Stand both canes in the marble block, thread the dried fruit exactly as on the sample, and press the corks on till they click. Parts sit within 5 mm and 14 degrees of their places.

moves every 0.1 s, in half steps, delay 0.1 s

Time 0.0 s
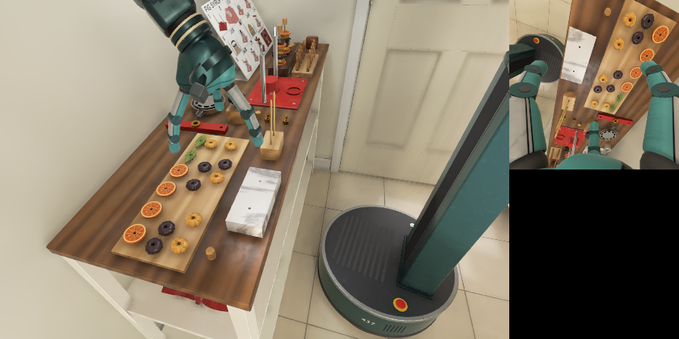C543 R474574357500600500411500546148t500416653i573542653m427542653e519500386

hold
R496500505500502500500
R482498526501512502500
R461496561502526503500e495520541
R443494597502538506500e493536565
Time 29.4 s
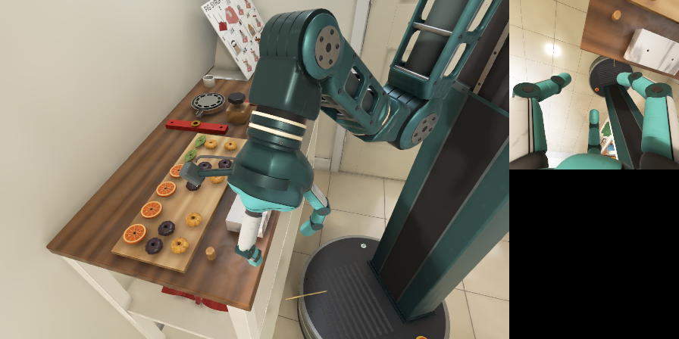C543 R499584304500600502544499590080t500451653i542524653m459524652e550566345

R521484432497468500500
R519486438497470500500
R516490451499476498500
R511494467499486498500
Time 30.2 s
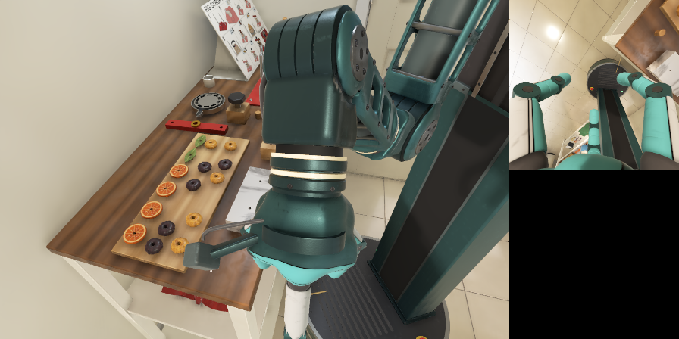C543 R504580286500600500517500599080t500451653i542524653m459524652e546563337

hold
hold
hold
B497500500
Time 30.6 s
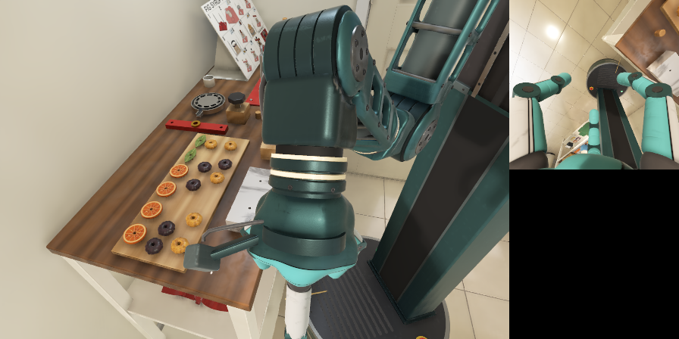C543 R504580285500600500516500599080t500451653i542524653m459524652e546563337

B487500500
B472500500
B458500500
B448500500
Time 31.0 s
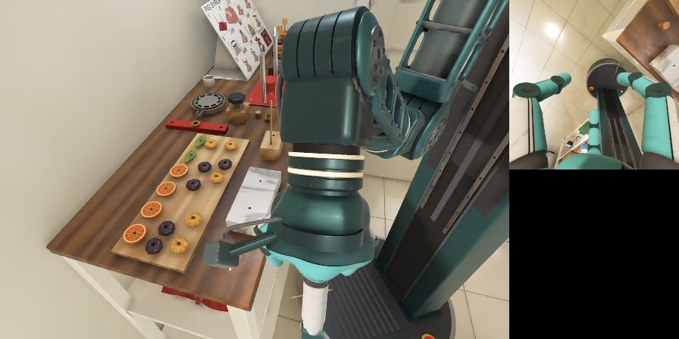C543 R513580288500600500516500599080t500451653i542524653m459524652e556563340

B442500501
R504498502 B440500501
B442500501
B448500500
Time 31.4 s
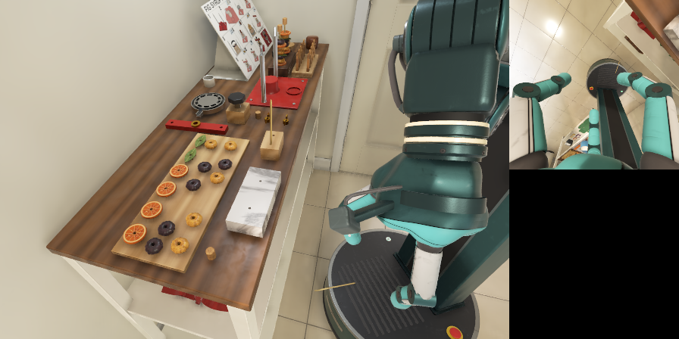C543 R539580294500600500516500599080t500451653i542524653m459524652e581563346

B458500500
B470500500
B485500500
hold
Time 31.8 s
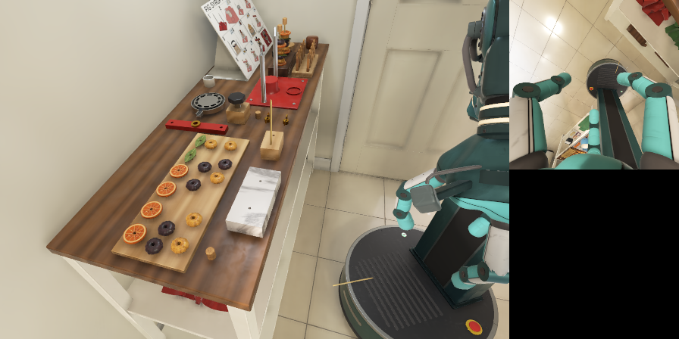C543 R554579298499600500516500599080t500451653i542524653m459524652e594563349

hold
hold
hold
hold
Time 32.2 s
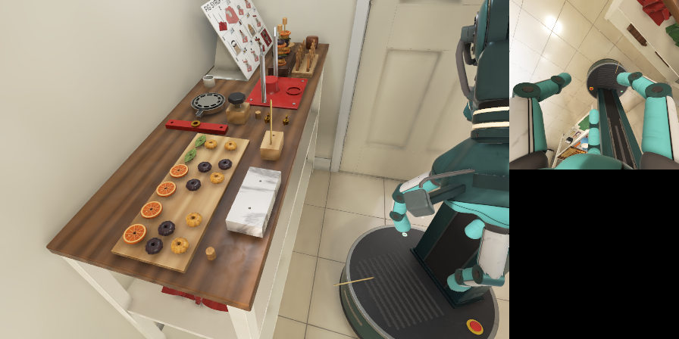C543 R551580297500600500516500599080t500451653i542524653m459524652e594563349

hold
hold
hold
hold
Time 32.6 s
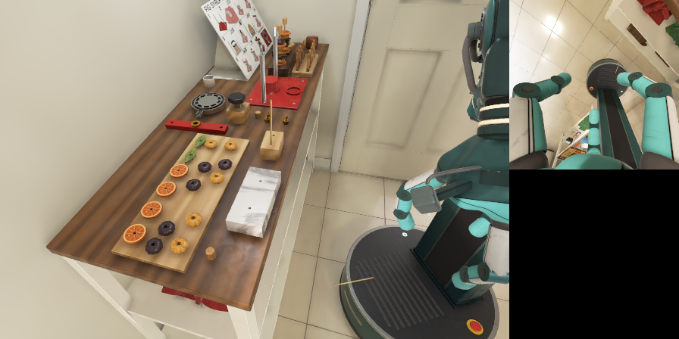C543 R552580297500600500516500599080t500451653i542524653m459524652e594563349

hold
Rt500498501i502501501m498501501
Rt500488502i510506502m489506502
Rt500476502i521512502m479512502
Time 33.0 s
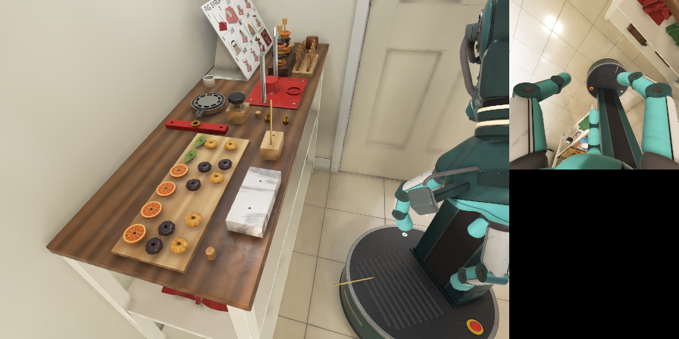C543 R552580298500600500516500599086t500448654i545526654m456526653e594563349

Rt500469499i526515499m473516500
Rt500479498i522513497m478513498
Rt500486497
Rt500493499
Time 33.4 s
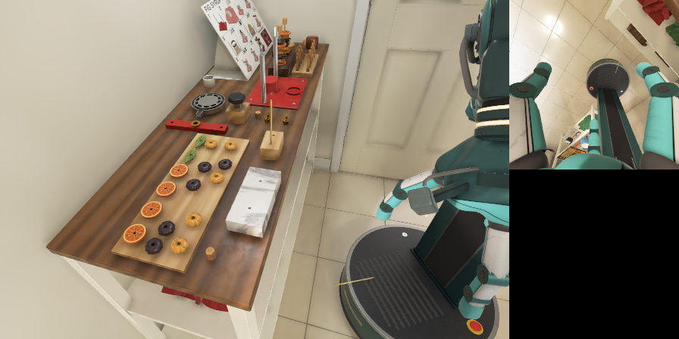C543 R552580297500600500516500599148t500419653i571541653m429541653e594563349

hold
Rt500499500
Rt500503500i499499500
R497502502501498502500t500509500i494497500m505497500
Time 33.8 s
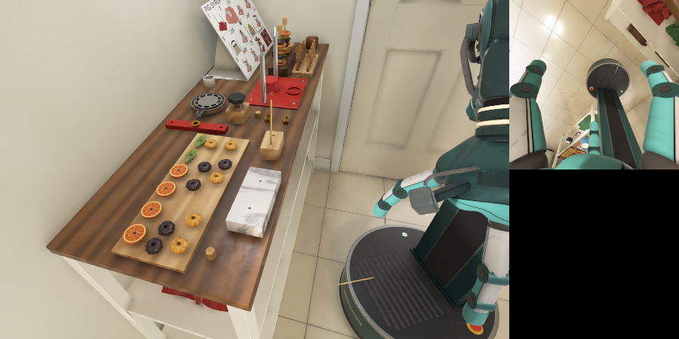C543 R552580297500600500516500599148t500415653i573542652m427542653e594563349

R495504506504494505500t500512500i489494500m510494500
R492508513508490511500t500511500i489494500m510494500
R489512518512484516500t500508500i490494500m509495500
R484516522514480519500t500506500i490494500m509495500
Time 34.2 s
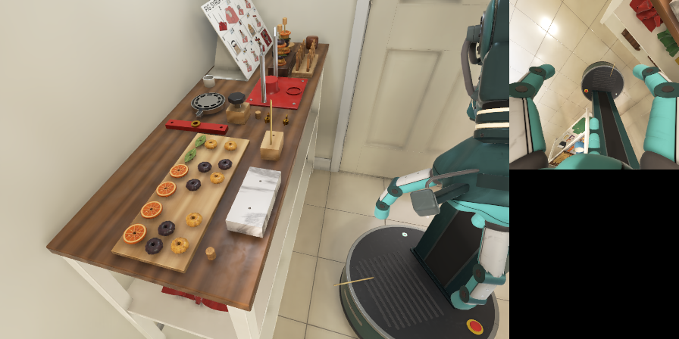C543 R550581300492600506509495599125t500429653i561535652m438536653e595564350

R481518524516476521500t500505500i489494500m509495500
R480520527517474522500t500505500i489494500m509495500
R480520527518474521500t500507500i489494500m509495500
R480518527517474520500t500508500i489494500m510495500
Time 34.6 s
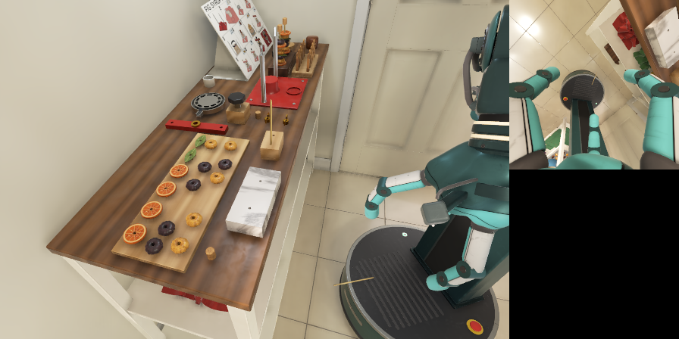C543 R545586306475596515492482598103t500435653i548528652m449530653e598565352

R483518528517474520500t500508500i489494499m510494500
R484520529519474518500t500508500i490494494m510494500
R483520528519474518500t500509499i490494489m510494495
R483520528520474517500t500509500i489494486m510494490
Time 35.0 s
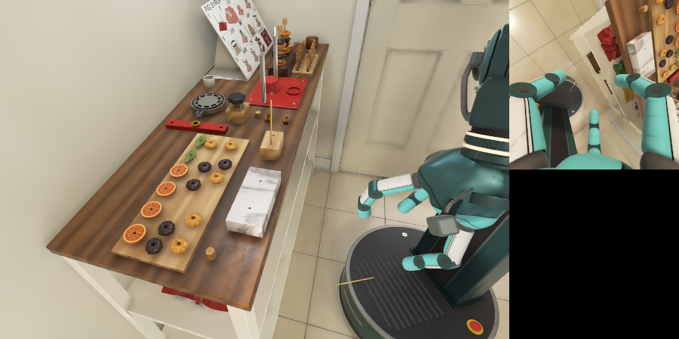C543 R541590313458588521477467591076t500446653i535520647m461523652e602566356

R484520529521472514500t500510500i490494489m510494486
R486520528521472512500t500512493i490494494m510494488
R486520528521472512500t500512489i491495498m510494493
R487522530520472510500t500512486i495497500m509495497
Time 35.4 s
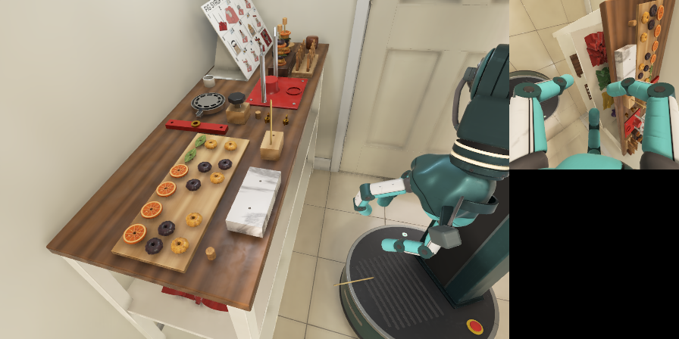C543 R538594319445580525462450578047t500461647i523513637m474515638e606567359

R489522528520472510500t500512490i497498500m506497499
R490524530522470509500t500510494m504498499
R490526530521470504500t500507498
R491526529521470502500t500505499
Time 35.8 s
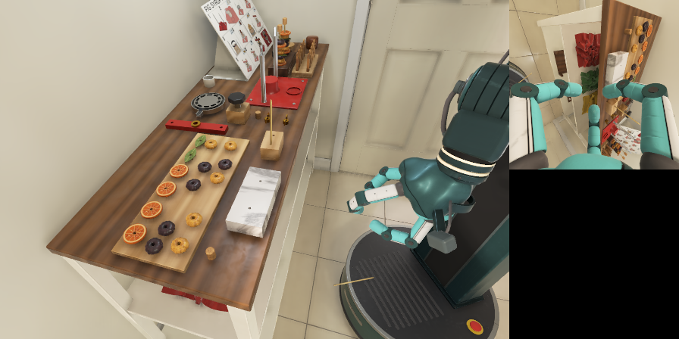C543 R535599325436573523450437560032t500473637i520511637m480512636e610568364

R494526529523470500500t500504500
R497528530523470500500t500503500
R498530531522470499500
R498532531520470497500
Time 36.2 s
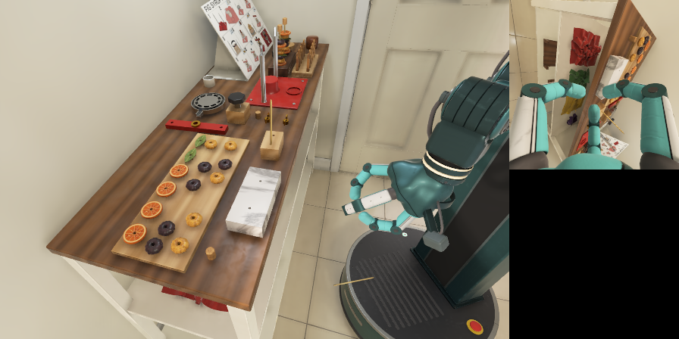C543 R534605332431570520439430536029t500477637i520511637m480512636e613569367

R498532531521470494500
R501534532520470493500
R502534533518470491500
R505536534519470488500
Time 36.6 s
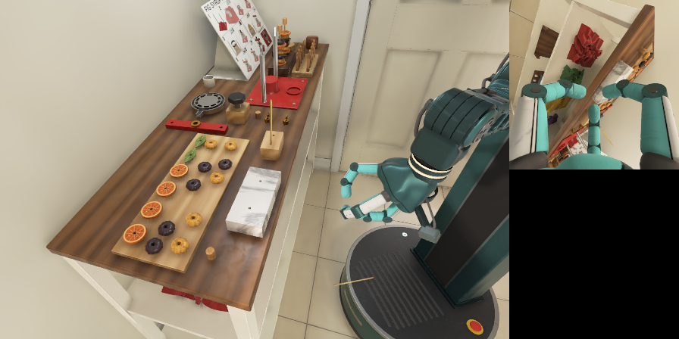C543 R535612339431571514430430510029t500477637i520511637m480512636e616569369

R509538536519470486500
R512540536517472482500
R512540536517472482500
R513542538516472481500
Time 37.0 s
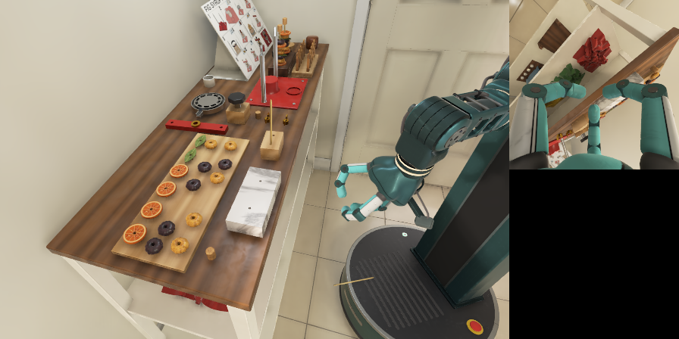C543 R537621346438578509422439485029t500477637i520511637m480512636e617569370

R516542538514474479500
R519542538513474478500
R521542539511474474500
R525544541510476473500
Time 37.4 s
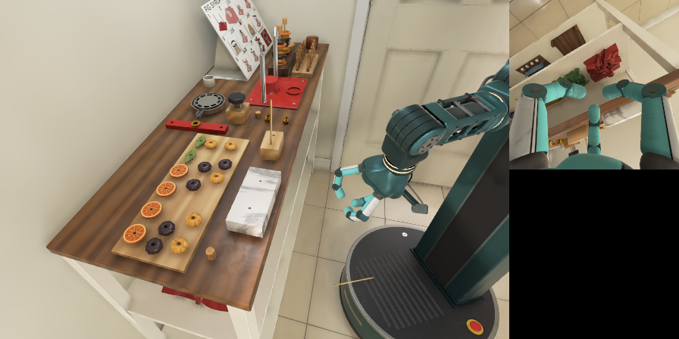C543 R542631354450587505418455464029t500477637i520511637m480512636e617569370

R527544540510478473500
R530542540507478472500
R533542541505480469500
R535542541503482468500
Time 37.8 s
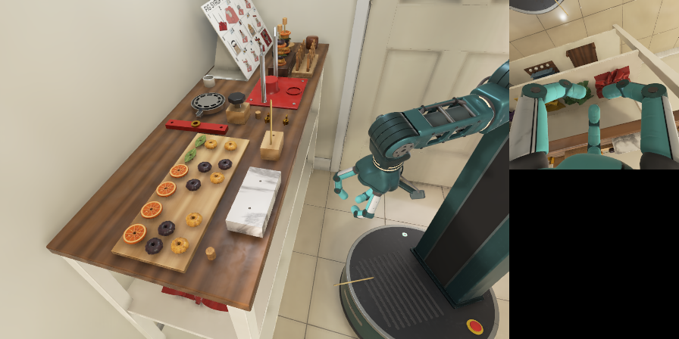C543 R549640363470595502418475449029t500477637i520511637m480512636e615569369

R538540541503482468500
R539538539503484470500
R537534533501486472500
R529526526500488477500
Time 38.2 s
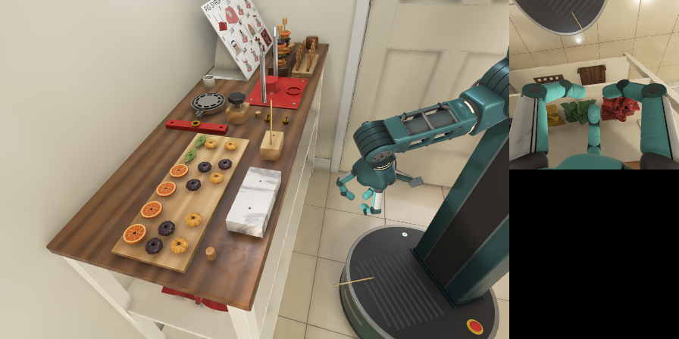C543 R558649371492600500421494439029t500477637i520511637m480512636e611568369

R520518517501492484500
R510510510500496490500
R504504505
hold
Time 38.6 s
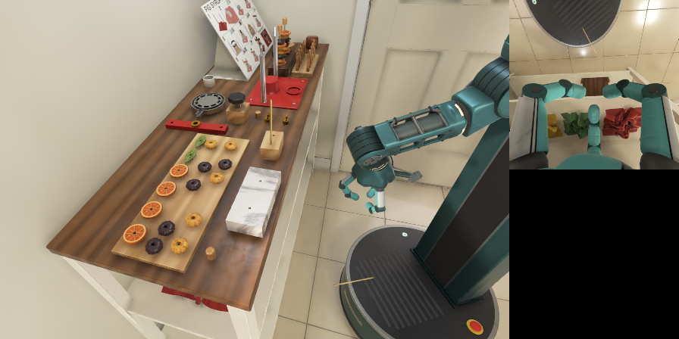C543 R561651374500600499423500436029t500477637i520511637m480512636e608568369

hold
hold
R500502500
R500506500e500506500
R499512498e500514500
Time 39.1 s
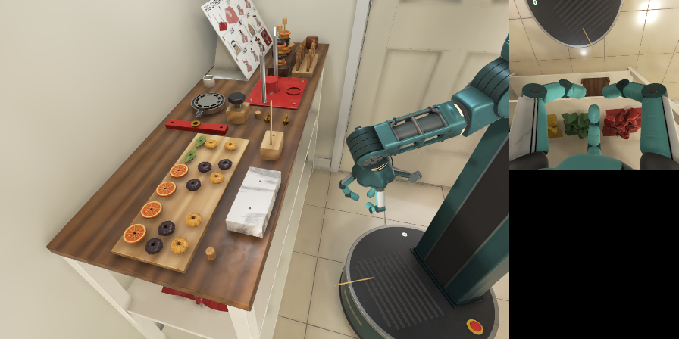C543 R561652374500600500423500436029t500477637i520511637m480512636e608569369

R500520500e500522500
R500526500e500528500
R500532500e500534500
R500538500e500538500
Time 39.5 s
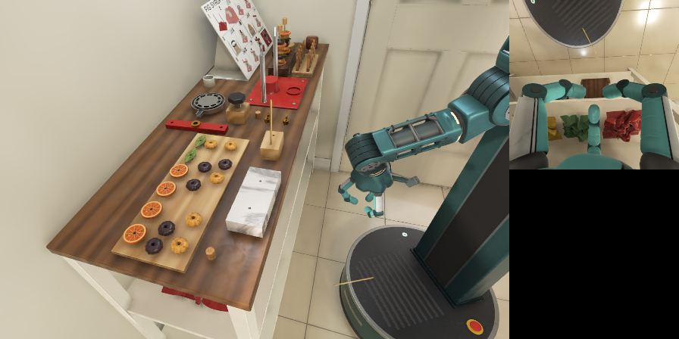C543 R561658374500600500423500436029t500477637i520511637m480512636e608574369

R500544500e500540500
R500548500e497542500
R500552500e494542499
R500544500e497542500
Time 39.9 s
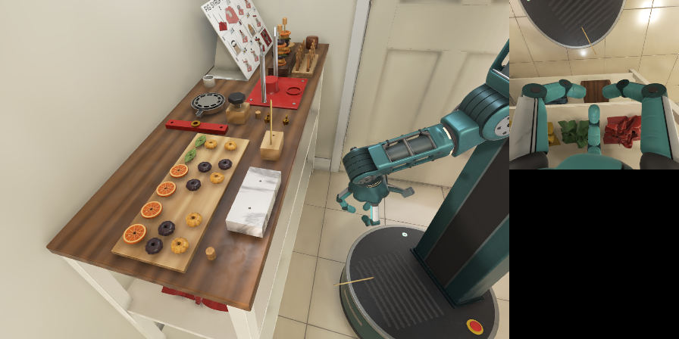C543 R561668374500600500423500436029t500477637i520511637m480512636e608583368

R500542500e500542500
R500540500e500542500
R500540500e500542500
R500540500e500542500
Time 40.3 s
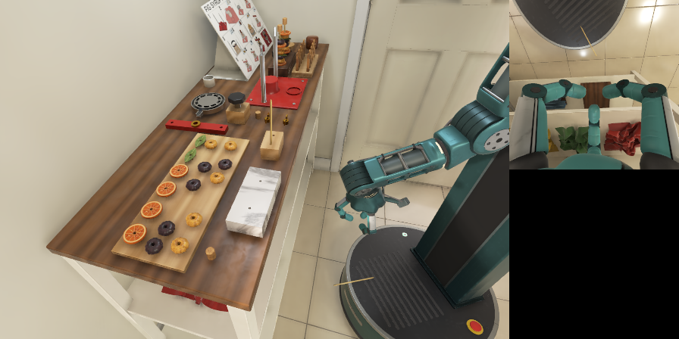C543 R561677374500600500423500436029t500477637i520511637m480512636e608592368

R500542500e500542500
R500540500e500542500
R500542500e500542500
R500542500e500542500
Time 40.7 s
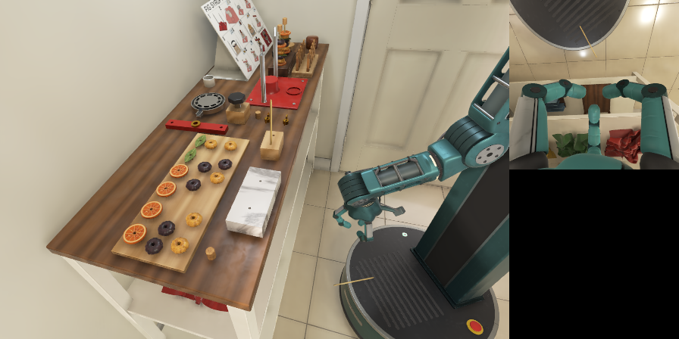C543 R561686374500600500423500436029t500477637i520511637m480512636e608601368

R500542500e500542500
R500540500e500542500
R500540500e500542500
R500542500e500542500
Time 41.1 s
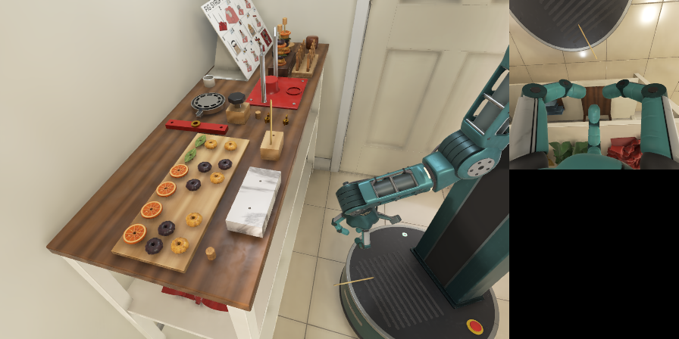C543 R561696374500600500423500436029t500477637i520511637m480512636e608611368

R500542500e500542500
R500540500e500542500
R500540500e500542500
R500544500e500542500
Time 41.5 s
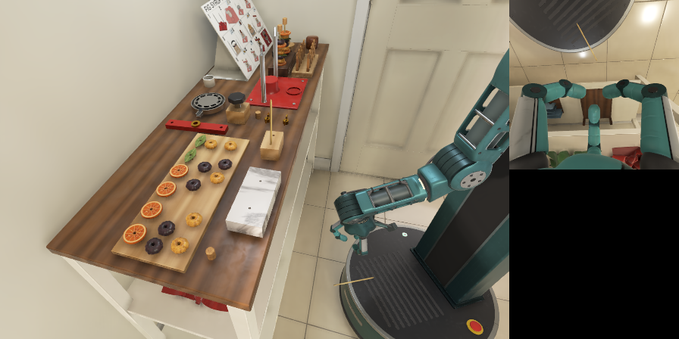C543 R561705374500600500423500436029t500477637i520511637m480512636e608620368

R500542500e500542500
R500540500e500542500
R500542500e500542500
R500542500e500542500
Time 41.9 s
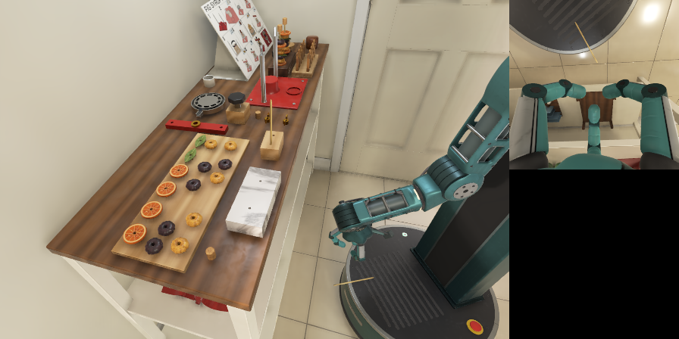C543 R561714374500600500423500436029t500477637i520511637m480512636e608629368

R500542500e500542500
R500542500e500542500
R500540500e502542499
R500540500e502542499
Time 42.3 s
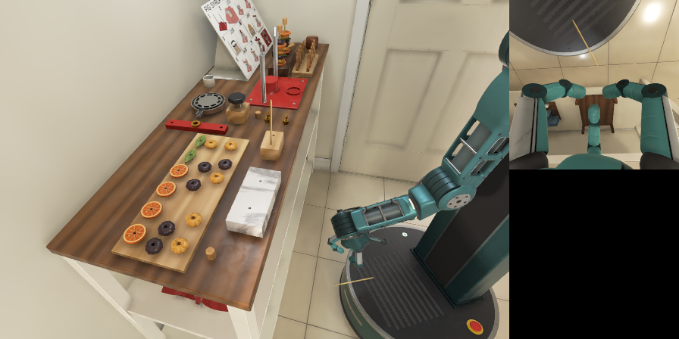C543 R561723374500600500423500436029t500477637i520511637m480512636e608638368

R500540500e500542500
R500544500e500542500
R500542500e500542500
R500542500e500542500
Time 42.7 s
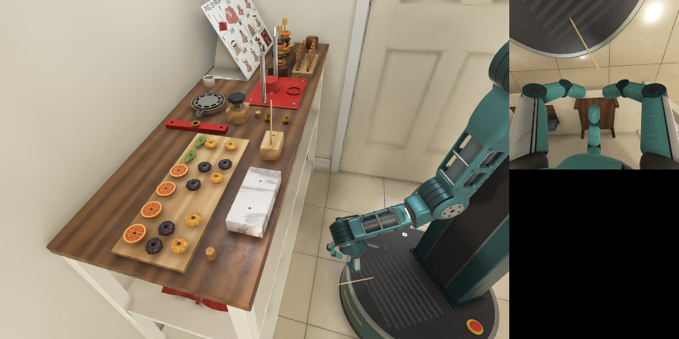C543 R561732374500600500423500436029t500477637i520511637m480512636e608647368

R500542500e500542500
R500542500e500542500
R500542500e500542500
R500540500e500542500
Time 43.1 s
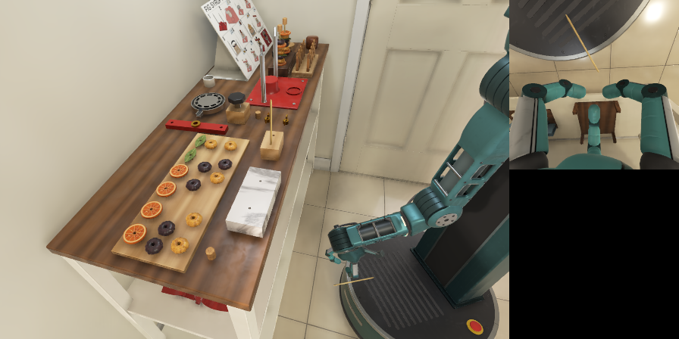C543 R561741374500600500423500436029t500477637i520511637m480512636e608656368

R500540500e503542500
R500536500e503542500
R500530500e506542501
R500524500e506532501
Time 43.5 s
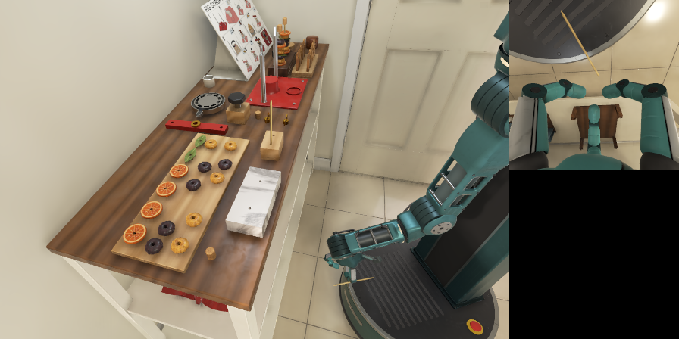C543 R561749374500600500423500436029t500477637i520511637m480512636e608665369

R500518500e503520500
R500510500e500510500
hold
R500502500
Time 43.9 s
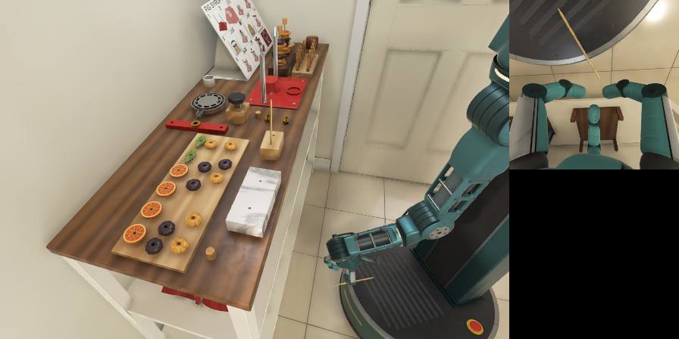C543 R561751374500600500423500436029t500477637i520511637m480512636e608668369

hold
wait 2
R500506500
R500520500e500518500
R500536500e500536500
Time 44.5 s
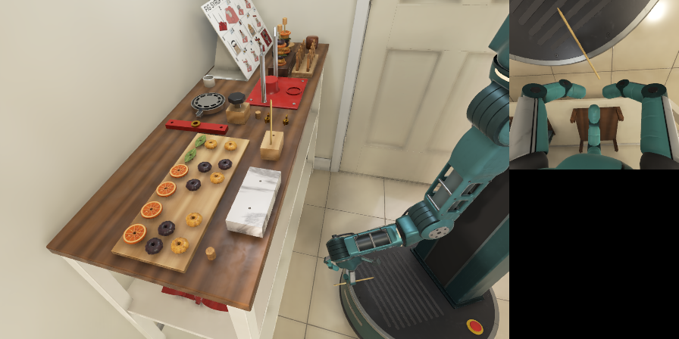C543 R561753374500600500423500436029t500477637i520511637m480512636e608669369

R500546500e500544500
R500546500e500542500
R500540500e503542500
R500524500e504534499
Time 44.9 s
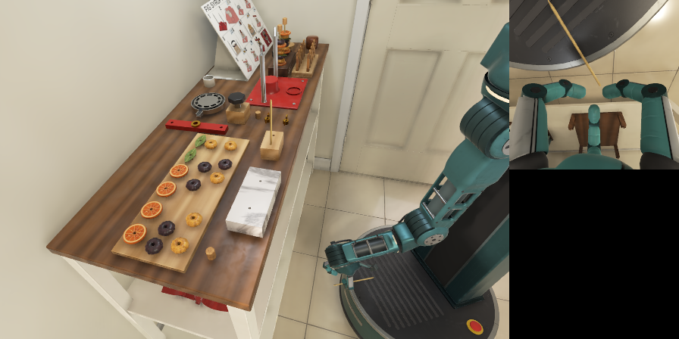C543 R561763374500600500423500436029t500477637i520511637m480512636e608679369

hold
hold
hold
R500502500
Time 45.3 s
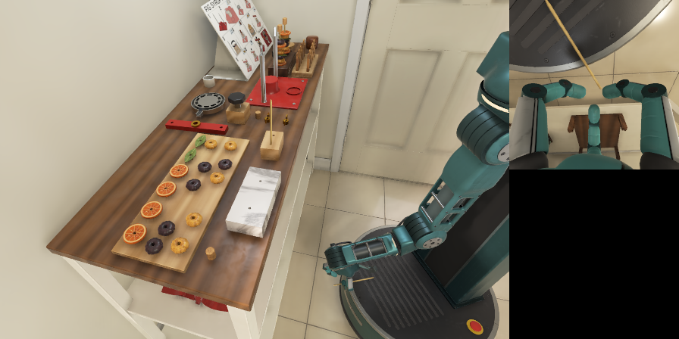C543 R561764374500600500423500436029t500477637i520511637m480512636e608681369

hold
R500506500502500499500
R498518501502502493500
R496530501502502489500
R493538500503502488500
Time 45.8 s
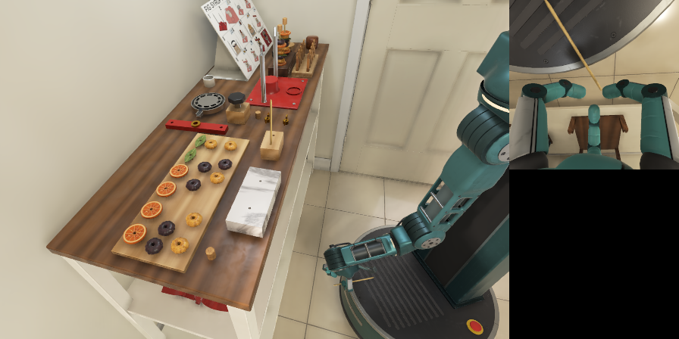C543 R561767374503600501423503436029t500477637i520511637m480512636e603680368

R496540501503500488500
R497538500503500490500
R500532500501500494500
R500526500
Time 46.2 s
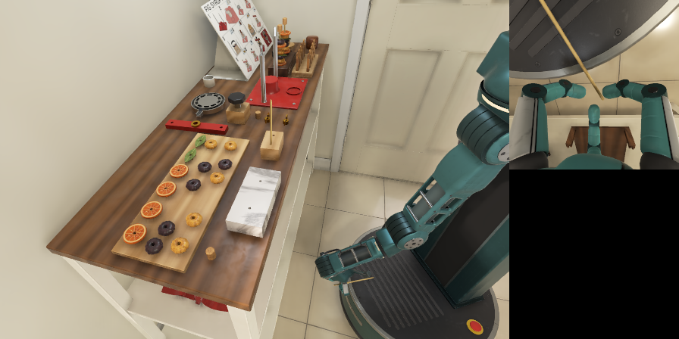C543 R560775374511599502423510437029t500477637i520511637m480512636e590677367

R500518500
R500508500
R500504500
hold
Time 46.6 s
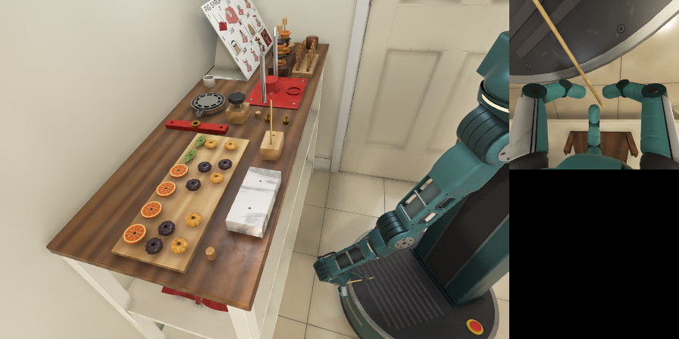C543 R561778374512599502423510437029t500477637i520511637m480512636e586676366

hold
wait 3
Rt500505500i496497500m504498500
hold
Ri496497500m504498500
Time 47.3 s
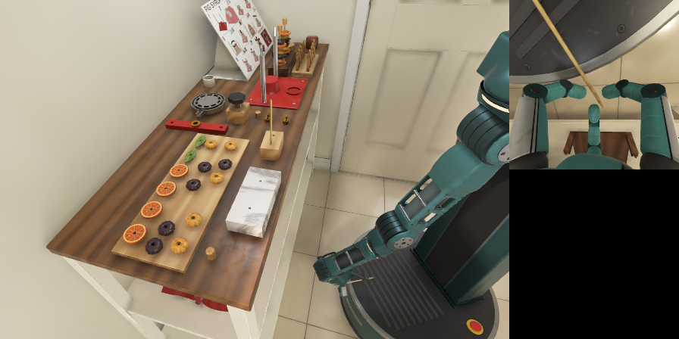C543 R561778374512599502423510437023t500481637i517510637m482510636e586676366

Rt500504500i495497500m504498500
Rt500504500m504498500
Rt500504500i495497500m504498500
Rt500504500i495497500m504498500
